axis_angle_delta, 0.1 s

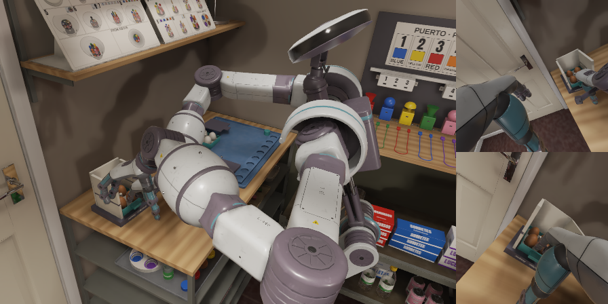R 667 179 59, 11 -3 -99, 96 -25 11, 85, tips 21 -14 152, 22 129 153, 9 55 93. L 547 417 305, 1 0 -100, -100 -1 -1, 119, tips 22 14 152, 30 -130 154, 6 -130 154. Base. Camera 93 1073 931, 23 -83 -51, -95 -29 5

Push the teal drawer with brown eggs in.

right position: 0.0 0.0 -0.5; gripper: 8.5; thumb: 0.0 0.0 0.0; index: 0.0 -0.1 0.0; middle: 0.0 0.0 0.1
left position: 0.0 0.0 0.0
base: 0.0 0.0 0.0
